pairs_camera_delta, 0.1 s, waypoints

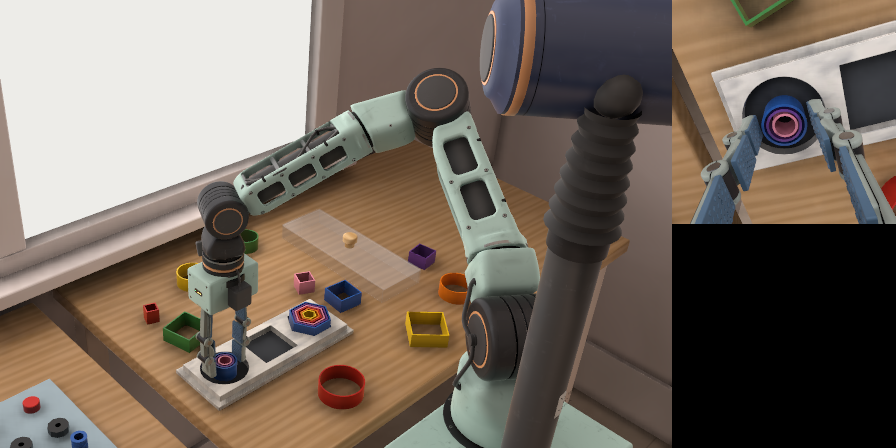R -184 217 1387, -6 85 53, 71 -33 62, 48. Base. Camera 970, 7 -85 -52

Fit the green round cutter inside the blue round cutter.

position x=+1 y=-19 z=-4 rotation rx=-0.2 ry=+0.4 rz=+0.3 | base forward=+0 left=+1 turn_left=+0.0
